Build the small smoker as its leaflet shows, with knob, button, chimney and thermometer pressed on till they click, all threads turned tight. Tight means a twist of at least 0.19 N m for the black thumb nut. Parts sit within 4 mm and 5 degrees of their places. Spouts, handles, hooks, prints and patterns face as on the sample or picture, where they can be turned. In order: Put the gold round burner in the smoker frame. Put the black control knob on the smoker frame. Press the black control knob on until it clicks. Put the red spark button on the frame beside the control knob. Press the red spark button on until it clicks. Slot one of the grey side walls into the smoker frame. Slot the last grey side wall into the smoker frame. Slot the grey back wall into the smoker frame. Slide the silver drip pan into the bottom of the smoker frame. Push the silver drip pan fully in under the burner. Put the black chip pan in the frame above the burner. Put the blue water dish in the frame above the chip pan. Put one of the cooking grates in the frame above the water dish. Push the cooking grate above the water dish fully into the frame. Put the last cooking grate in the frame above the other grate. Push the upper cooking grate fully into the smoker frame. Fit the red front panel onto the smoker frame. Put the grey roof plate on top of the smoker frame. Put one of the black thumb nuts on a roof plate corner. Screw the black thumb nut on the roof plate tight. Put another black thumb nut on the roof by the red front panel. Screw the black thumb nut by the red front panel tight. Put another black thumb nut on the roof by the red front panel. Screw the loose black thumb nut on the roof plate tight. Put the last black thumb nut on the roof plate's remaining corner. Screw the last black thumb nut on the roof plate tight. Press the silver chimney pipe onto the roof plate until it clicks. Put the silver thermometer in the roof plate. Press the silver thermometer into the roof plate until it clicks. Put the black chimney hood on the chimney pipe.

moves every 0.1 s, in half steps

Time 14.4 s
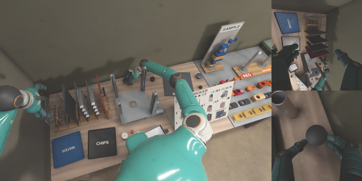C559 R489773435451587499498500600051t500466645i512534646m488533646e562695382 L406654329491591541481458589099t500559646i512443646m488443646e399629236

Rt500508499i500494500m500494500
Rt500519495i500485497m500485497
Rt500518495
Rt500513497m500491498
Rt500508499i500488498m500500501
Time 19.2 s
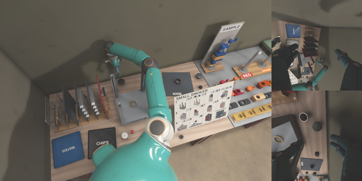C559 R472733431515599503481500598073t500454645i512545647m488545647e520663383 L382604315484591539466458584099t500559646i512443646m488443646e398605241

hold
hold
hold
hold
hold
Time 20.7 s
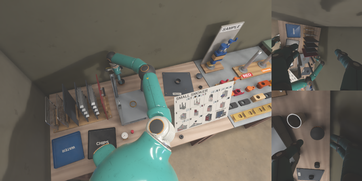C559 R472757432515599503481500598073t500454645i512545647m488545647e516676382 L382604315484591539466458584099t500559646i512443646m488443646e398605241

R500522500
R500510500
hold
hold
hold
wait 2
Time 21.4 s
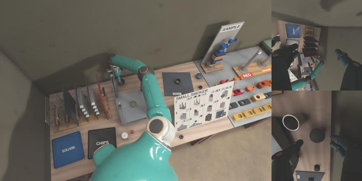C559 R472761432515599503481500598073t500454645i512545647m488545647e515678382 L382604315484591539466458584099t500559646i512443646m488443646e398605241

R503516502t500505500i500495500m500495500
R506534502
R506542502i500497500m500497500
R506540502t500515498i500489499m500489499e489516495
R504536501t500501500i500499500m500499500
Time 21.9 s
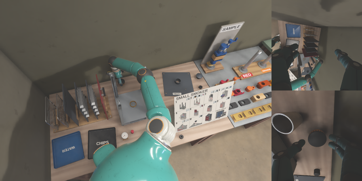C559 R473768432515599503480500598060t500462645i512539646m488539647e513682381 L382604315484591539466458584099t500559646i512443646m488443646e398605241

R502530501
R500520500
hold
hold
Rt500504500i500496500m500496500
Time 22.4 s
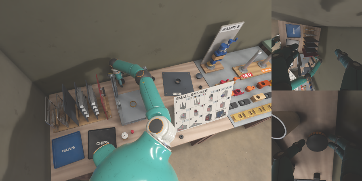C559 R474772432515599503480500598062t500460645i512539647m488539647e512685380 L382604315484591539466458584099t500559646i512443646m488443646e398605241

Rt500505500i500495500m500495500
Rt500505500i500495500m500495500
Rt500505500i500495500m500495500
Ri500497500m500497500
Rt500514497i500489498m500489498
Rt500525492i500481495m500481495
Rt500526492i500480495m500479495
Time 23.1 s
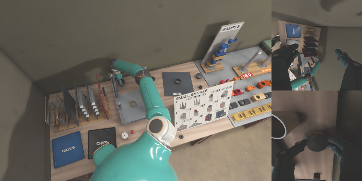C559 R474773432515599503480500598048t500467645i512532646m488533647e512685380 L382604315484591539466458584099t500559646i512443646m488443646e398605241

Rt500523493i500481496m500481496
Rt500520495i500484497m500483497
Rt500518495i500486497m500485497
Rt500516496i500487497m500487497
Rt500514497i500488498m500488498
R500496500t500513497i500489498m500489498
R500482500i500490498
R500462500t500513497
R500448500t500512497
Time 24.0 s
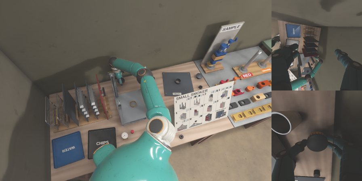C559 R474767432515599503480500598048t500467645i512532646m488533647e513682381 L382604315484591539466458584099t500559646i512443646m488443646e398605241

R502440497m500490498
R507430493500504500500
R513420485500506500500
R522414476500508500500
R532412469500512500500e562438502
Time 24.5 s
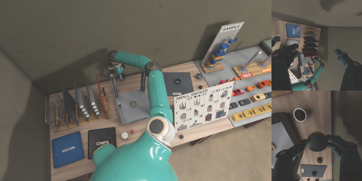C559 R477747428515599503485499599048t500467645i512532646m488533647e524670383 L382604315484591539466458584099t500559646i512443646m488443646e398605241

R545418461498512499500e570438498
R553428452498512499500
R561448440498512499500
R562460433500512500500
R561480423498512499500
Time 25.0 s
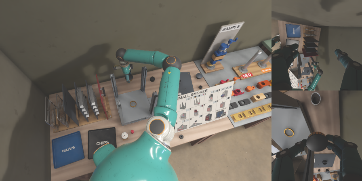C559 R490733415515599502496499600048t500467645i512532646m488533647e546657380 L382603315484591539466458584099t500559646i512443646m488443646e398605241

R556494417498512499500
R548508411497512500500
R537518409497512500500
R523530408498512499500
R508540413500510500500
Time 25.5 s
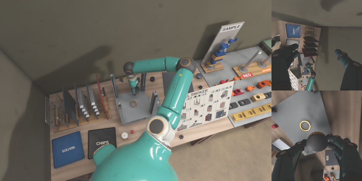C559 R502737389515599500508499600048t500467645i512532646m488533647e561652374 L382604315484591539466458584099t500559646i512443646m488443646e398605241

R491556425500510500500
R480562445498510499500e473522518
R479554468497508500500e466520517
R481538489499506502500
R490520498
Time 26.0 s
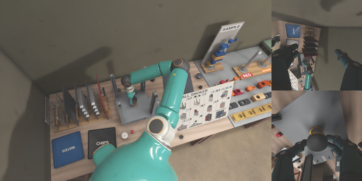C559 R497749379514599499514499599048t500467645i512532646m488533647e556657377 L382603315484591539466458584099t500559646i512443646m488443646e398604241

R498510499
hold
hold
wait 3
R500514497
R500528497
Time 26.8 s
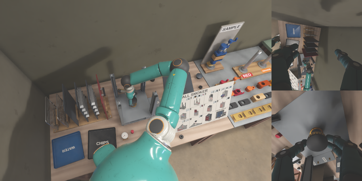C559 R497752379514599498515499599048t500467645i512532646m488533647e555658377 L382604315484591539466458584099t500559646i512443646m488443646e398605241

R501528498
R500520500
R500514500
R500510500
R500506500
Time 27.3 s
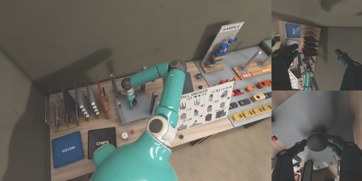C559 R497757379514599498515499599048t500467645i512532646m488533647e553661378 L382604315484591539466458584099t500559646i512443646m488443646e398605241

R500504500
hold
hold
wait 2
R498502499t500509499i500493499m500492499
Rt500503500i500498500m500497500
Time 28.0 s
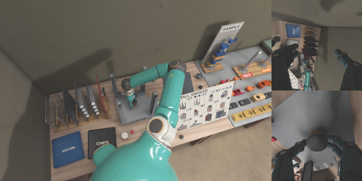C559 R497758379514599499515499599049t500467645i512532646m488533647e553661378 L382604315484591539466458584099t500559646i512443646m488443646e398605241

R500500500t500499500i500501500m500501500
Rt500498500i500502500m500502500
Rt500497500i500503500m500503500
Rt500496500i500504500m500504500
Rt500494500i500506500m500505500
hold
Ri500503500
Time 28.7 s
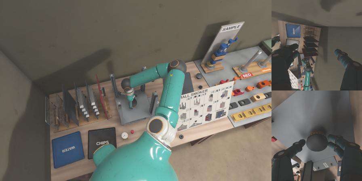C559 R497758379514599498515499599062t500460646i512539647m488539647e553661378 L382604315484591539466458584099t500559646i512443646m488443646e398605241

Rt500499500
R500496500
R497480500
R497458500t500504500i500496500m500496500
R504432501500502503500t500505500
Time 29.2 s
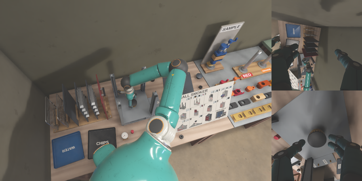C559 R497752379514599499515499599060t500461646i512538647m488538647e554659378 L382604315484591539466458584099t500559646i512443646m488443646e398605241

R516414502498504506500t500517497i500487498m500487498
R532406503495506511500t500505499i500496499m500496499
R547406503494508515500t500497500i500501500m500501500
R554408506494508515500m500505501
R559410510494508515500t500496501i500503501
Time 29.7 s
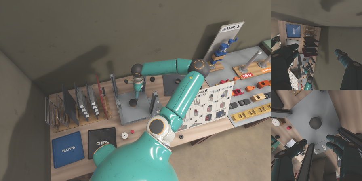C559 R507727380502600494521505598053t500464645i512535646m488534647e572646365 L382604315484591539466458584099t500559646i512443646m488443646e398605241

R566416517495506514500
R574428527495508514500
R579454541497510515500e553486432
R582482558498510516500e540496447
R573514571500510514500e521500473
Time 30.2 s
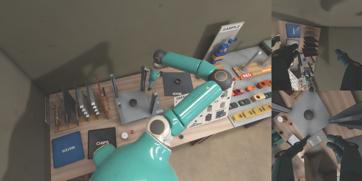C559 R528714390487599492528511595055t500464645i512536647m488535647e588640346 L382604315484591539466458584099t500559646i512443646m488443646e398605241

R564538576501510513500e503504500
R550554579503508510500
R541562580504506505500
R530566580
R522570579504500498500
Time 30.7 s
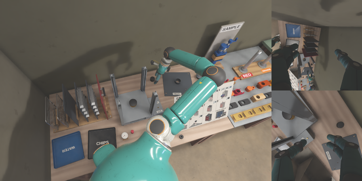C559 R539728409481598494532512594055t500464645i512536647m488535647e585642353 L382604315484591539466458584099t500559646i512443646m488443646e398604241

R515572576506496492500
R508574576506494487500
R500576576506494485500
R494578574506494485500
R487576571506492485500
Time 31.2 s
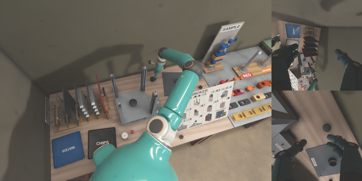C559 R541750432493600497527505596055t500464645i512536647m488535647e568653370 L382604315484591539466458584099t500559646i512443646m488443646e398604241

R484572565506492485500
R484556547505494486500
R485536531504496491500
R491518516503498495500
R498508506
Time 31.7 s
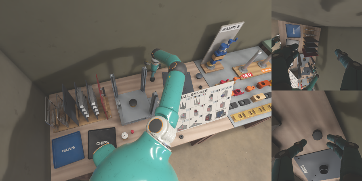C559 R538761441501600500523500597055t500464645i512536647m488535647e554665378 L382604315484591539466458584099t500559646i512443646m488443646e398604241

hold
hold
hold
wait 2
R500516500t500505500i500495500m500495500
R501534498e485516507
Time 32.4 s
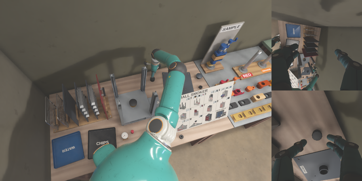C559 R538762441501600500523499597053t500465645i512535647m488535647e554666378 L382604315484591539466458584099t500559646i512443646m488443646e398604241

R501544498t500501500i500499500m500499500
R500540500t500508499i500493499m500493499
R502536501t500501500i500499500m500499500
R500530500t500508499i500494499m500494499
R500518500t500498500i500501500m500501500
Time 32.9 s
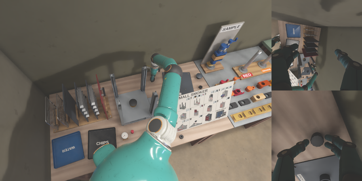C559 R538771441501600500523500597042t500471645i512529646m488529646e550672380 L382604315484591539466458584099t500559646i512443646m488443646e398605241

hold
hold
R503500500t500504500i500496500m500496500
Rt500504500
Rt500504500
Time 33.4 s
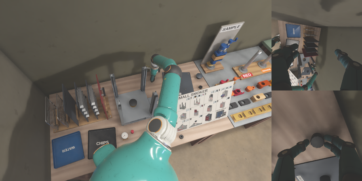C559 R538773441501600500523499597037t500473645i512527646m488526646e550673380 L382604315484591539466458584099t500559646i512443646m488443646e398605241

Rt500504500i500496500m500496500
Rt500504500i500496500m500496500
Rt500505499
Rt500517494i500487496m500487496
Rt500529487i500478492m500478492
Ri500478491m500478491
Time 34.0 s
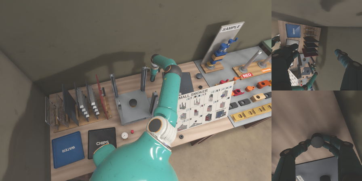C559 R538773441501600500523499597028t500477645i512523646m488523646e550673380 L382604315484591539466458584099t500559646i512443646m488443646e398605241

Rt500526488i500478492m500477492
Rt500524490i500480493m500479493
Rt500523490m500480493
Rt500522491i500482494m500481493
R500498500t500521492m500482494 L503502500t500494500i500505500m500505500
R500482500t500520492i500483494 L521508498498508503500t500493500
R500462500i500483495 L542516495497516505500i500505500m500505500e494494477
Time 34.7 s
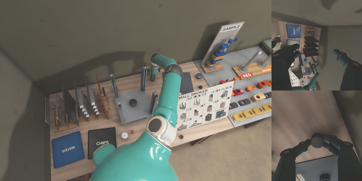C559 R539770441502600500523499597028t500478645i512522646m488523646e551672380 L385605315484591539470458586090t500554646i512446646m488446646e397605240

R502444494 L565524494494524508500t500498500i500505500m500505500
R508438481 L583534493491532509500i500505500m500505500
R515436457 L594540495490536510500t500499500i500505500m500505500
R524442431t500519493i500484495m500483495 L594544498490536510500t500497500i500505500m500505500
R528452412 L593546500490536510500t500496500i500505500m500505500
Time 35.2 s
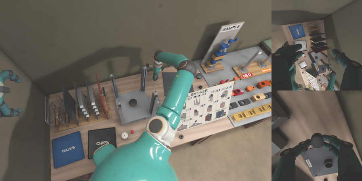C559 R542754430501600501523499597028t500478645i512522646m488523646e564657373 L408615314486592536501464593080t500551646i512454646m488454646e395605235

R526466404t500518493m500484495 L595546501490536510500t500496500i500505500m500505500
R520478399i500485495 L593550504491538509500t500496500i500505500m500505500
R516488397 L591552506491538509500t500497500i500505500m500505500
R513494394t500517494m500485495 L592556508491536509500t500497500i500505500m500505500
R510500392i500486495 L594558510491536509500t500496500i500505500m500505500e519498533
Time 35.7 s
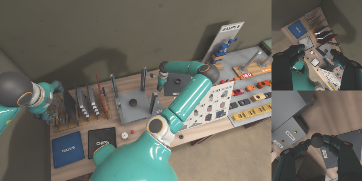C559 R547750403501600501523499597028t500478645i512522646m488523646e581645358 L433629315489594533535473590068t500546646i512461646m488461646e397606241

R504504393e540484450 L592562511491536509500i500505500m500505500
R496508394e529488459 L590562512493536507500t500496500i500505500m500505500
R485512399e518488471 L586566514493536507500t500495500i500505500m500505500
R481514406498500499500e511490481 L585566515495534507500t500495500i500505500m500505500
R482510429 L585568515495534507500t500495500i500505500m500505500
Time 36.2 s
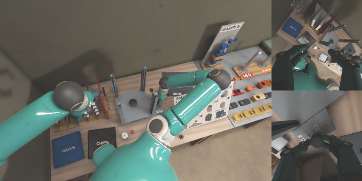C559 R544753376501600501523499597028t500477645i512522646m488523646e588641348 L457647318492595530564482575054t500539646i512468646m488468646e404606253

R487508452 L583570517495534507500t500495500i500505500m500505500
R493504475 L581570520497532505500t500495500i500505500m500505500
L578574521497530505500t500495500i500505500m500505500
R500502497 L575578521498530503500t500495500i500505500m500505500
L574578523499530504500t500495500i500505500m500505500
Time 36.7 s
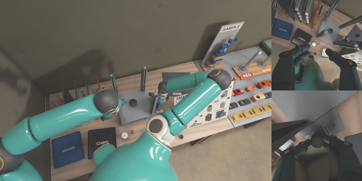C559 R543753372501600500523499597028t500477645i512522646m488523646e588641347 L478667323496596528584488553039t500532646i512475646m488475646e414612269

L570580525499530504500t500494500i500505500m500505500
L566582527500530503500t500494500i500505500m500505500
L564584528502528501500t500494500i500505500m500505500
L561586528503526502500t500494500i500505500m500505500
L557588530503526502500t500494500i500505500m500505500
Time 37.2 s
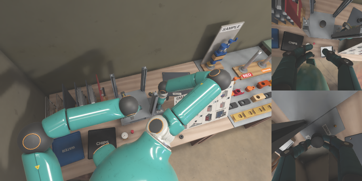C559 R543753372501600500523499597028t500477645i512522646m488523646e588641347 L494687330499596529594491532025t500524646i512482646m488482646e426623283

L553590532503526502500t500494500i500505500m500505500e545544537
L547592533503526502500t500494500i500505500m500505500
L542594534505524503500t500494500i500505500m500505500
L535596537506524502500t500494500i500504500m500504500
L528598540508524503500t500498500i500501500m500501500
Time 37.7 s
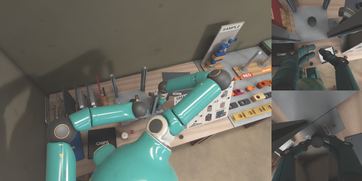C559 R543753372501600500523499597028t500477645i512522646m488523646e588641347 L507712339504595532599493509008t500514646i512489647m488489647e438637292

L520598541508522503500t500492497i500506498m500506498
L513600541508522503500t500499500i500501500m500501500
L499600543508522503500t500494498i500504499m500504499
L488598545508522503500t500501501i500498501m500498501e502574511
L473592545510520502500e491570509
